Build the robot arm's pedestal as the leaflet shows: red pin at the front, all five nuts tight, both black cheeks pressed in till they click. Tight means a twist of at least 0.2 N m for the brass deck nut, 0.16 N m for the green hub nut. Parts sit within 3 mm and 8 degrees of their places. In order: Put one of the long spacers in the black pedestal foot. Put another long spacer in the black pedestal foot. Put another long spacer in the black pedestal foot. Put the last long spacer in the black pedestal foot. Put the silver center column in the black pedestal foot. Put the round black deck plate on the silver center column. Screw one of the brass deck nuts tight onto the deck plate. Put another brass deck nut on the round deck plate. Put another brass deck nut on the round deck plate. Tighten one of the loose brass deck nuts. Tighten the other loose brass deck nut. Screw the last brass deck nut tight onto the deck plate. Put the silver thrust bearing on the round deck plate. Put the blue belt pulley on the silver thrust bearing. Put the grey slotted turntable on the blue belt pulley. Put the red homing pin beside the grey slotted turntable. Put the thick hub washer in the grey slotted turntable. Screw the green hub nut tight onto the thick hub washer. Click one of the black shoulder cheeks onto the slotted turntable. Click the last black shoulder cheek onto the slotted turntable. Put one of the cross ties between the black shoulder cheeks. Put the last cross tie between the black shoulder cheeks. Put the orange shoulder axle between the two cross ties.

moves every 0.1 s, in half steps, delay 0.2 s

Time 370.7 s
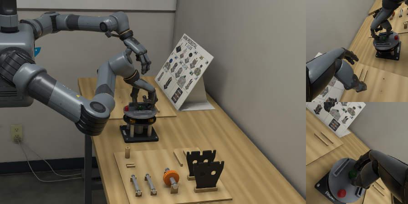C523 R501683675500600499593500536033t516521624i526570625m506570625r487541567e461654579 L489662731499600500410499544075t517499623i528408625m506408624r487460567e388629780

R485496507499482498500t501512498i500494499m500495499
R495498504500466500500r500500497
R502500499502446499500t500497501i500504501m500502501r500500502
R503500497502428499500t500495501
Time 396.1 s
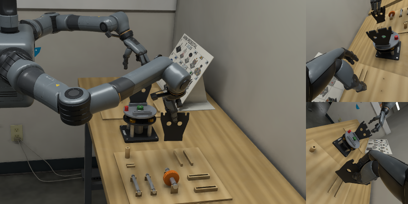C523 R526669629527596505475502597000t517538623i524554625m506553625r487542556e452633553 L489662731499600500410499544075t517499623i528408625m506408624r487460567e388629780

R437466584
R437466584500496500500e516492520
R439466580e520490525
R443470572e519490523
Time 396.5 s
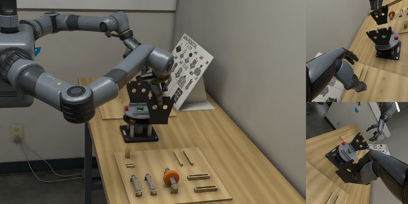C523 R513662648527596505473502596000t517538623i524554625m506553625r487542556e455631556 L489662731499600500410499544075t517499623i528408625m506408624r487460567e388629780

R449476564e518492522
R462488549e515498521
R474504534500498500500
R485516520
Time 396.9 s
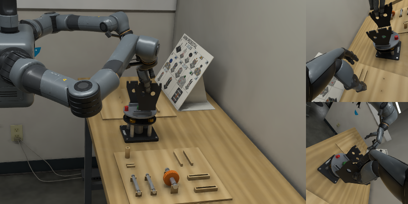C523 R502657662527596505473502596000t517538623i524554625m506553625r487542556e459630561 L489662731499600500410499544075t517499623i528408625m506408624r487460567e388629780

R492520509
R497514503
hold
hold
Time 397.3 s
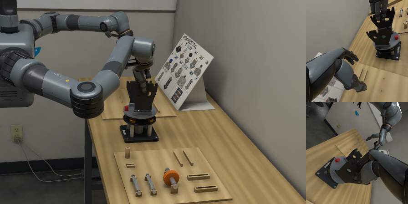C523 R500660665527596505472502596000t517538623i524554625m506553625r487542556e459632562 L489662731499600500410499544075t517499623i528408625m506408624r487460567e388629780

Rt504530486r500501500
hold
R499500498
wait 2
R500500500503498500500
R500502500506496501500
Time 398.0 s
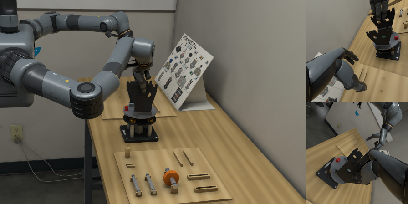C523 R500661665527596506472502596000t517538623i524554625m506553625r486543556e459632562 L489662731499600500410499544075t517499623i528408625m506408624r487460567e388629780

R499502498506496501500
R497502500506496501500
R497504500507496502500
R497504500507496502500
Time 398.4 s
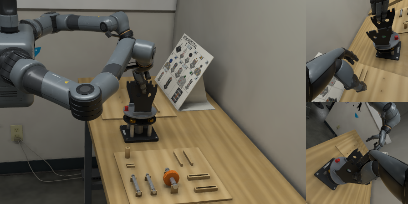C523 R500661665526596510469498595000t517538623i524554625m506553625r486543556e458633561 L489662731499600500410499544075t517499623i528408625m506408624r487460567e388629780

hold
R499502498
R500506500
R500510500
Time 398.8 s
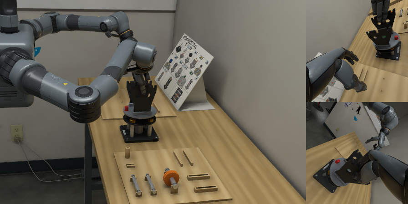C523 R500662665525596514467495594000t517538623i524554625m506553625r486543556e457634560 L489662731499600500410499544075t517499623i528408625m506408624r487460567e388629780

R500508500
R500504500
hold
hold
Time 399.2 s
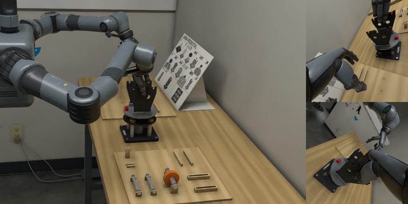C523 R500664665525596514467495594000t517538623i524554625m506553625r486543556e457635560 L489662731499600500410499544075t517499623i528408625m506408624r487460567e388629780

R497500500
hold
R500500500502500499500i499482491
R500506500
R499514498
